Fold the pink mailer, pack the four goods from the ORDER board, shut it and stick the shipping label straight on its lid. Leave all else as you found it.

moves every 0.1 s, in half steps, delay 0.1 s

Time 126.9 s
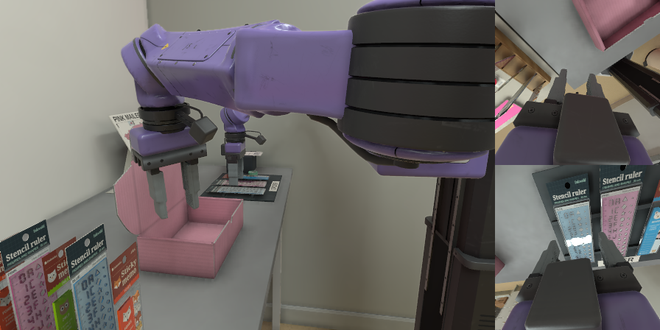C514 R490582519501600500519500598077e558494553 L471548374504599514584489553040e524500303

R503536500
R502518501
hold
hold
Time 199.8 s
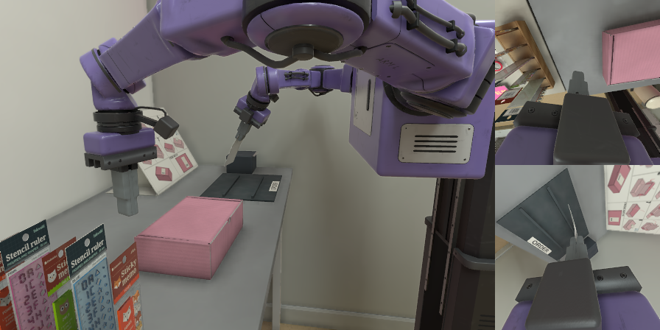C514 R492542511461576552425441530000e554496552 L450551378500600501557499582000e508483319

R473508361525500531500e324426378
R472508363518500526500e340392346
R472508363513500522500e367394326
R473510361509496519500e398428331
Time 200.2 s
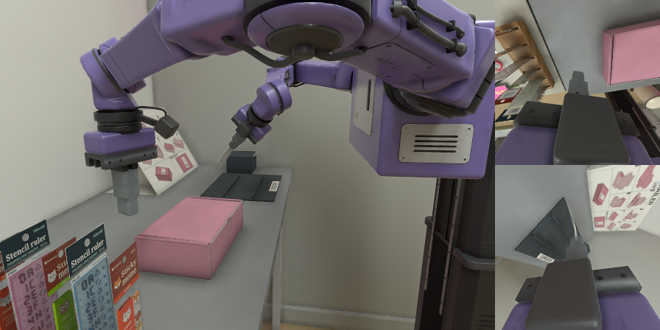C514 R487544487449560561437425521000e526481528 L450551378500600501557499582000e508483319

R474510359503490517500e423472344
R474512357498486516500e443486354
R472512355495484514500e460494359
R472512353495482514500e470506369
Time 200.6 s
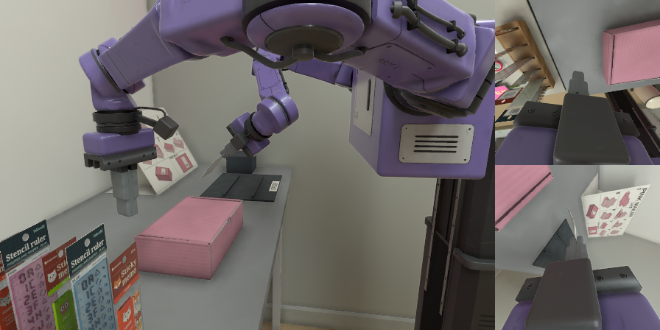C514 R483545466442553561443419516000e517477507 L450551378500600501557499582000e508483319

R473512351495482514500e477524379
R473522354495484514500e482542385
R475534362495484511500e488558395
R480538391496488509500e493558418
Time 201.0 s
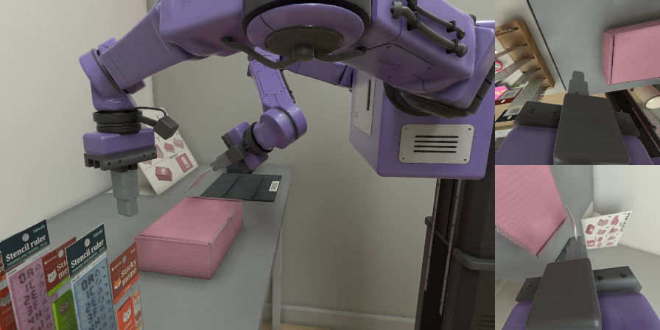C514 R478548439431548554450414513000e512481480 L450551378500600501557499582000e508483319

R489526435e497540453
Re499516484
hold
hold
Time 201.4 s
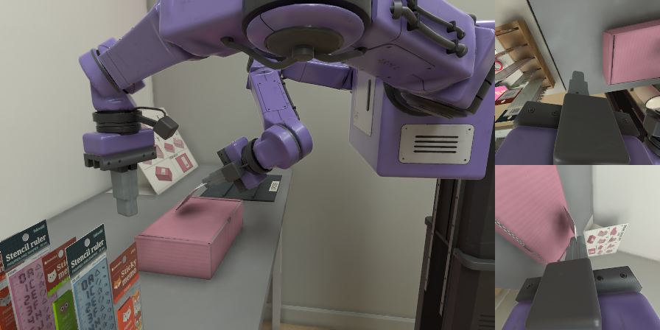C514 R476552428428547551452413512000e512486473 L450551378500600501557499582000e508483319

hold
R500510500 L507506535500526500500
R499520502 L514512572500550500500e471510536
R499528504 L520518604499570502500
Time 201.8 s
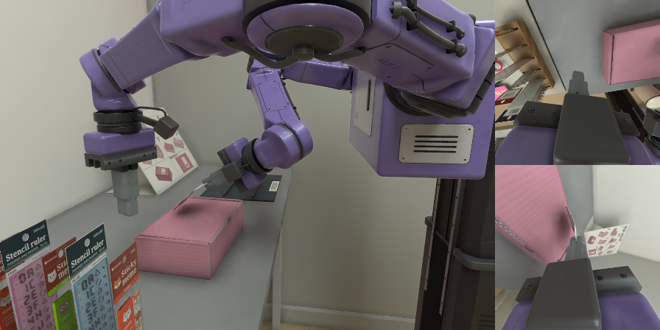C514 R476553427427547550452413512000e512487473 L450551380500600501563499578000e506483321

R499530504 L522520613499576502500
R507530500 L522520613499576502500
R515530496e500520493 L522518608500576500500e462518569
R519530494 L522518608500576500500e465522571
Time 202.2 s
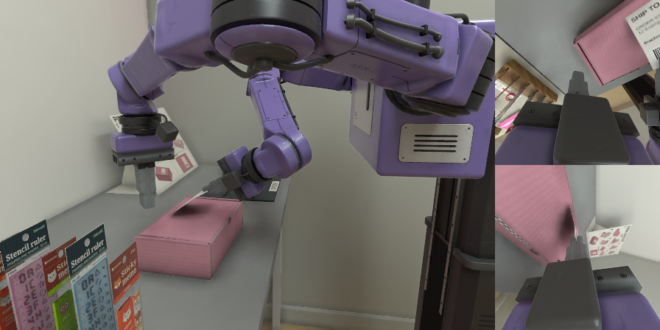C514 R477558428427547550452413512000e512490472 L454555399500600500590500543000e499485332

R521534495 L522520608500576500500e467528575
R517534497 L522520613502576501500
R512532497 L523526614502572501500
R507528498 L526540613502558501500
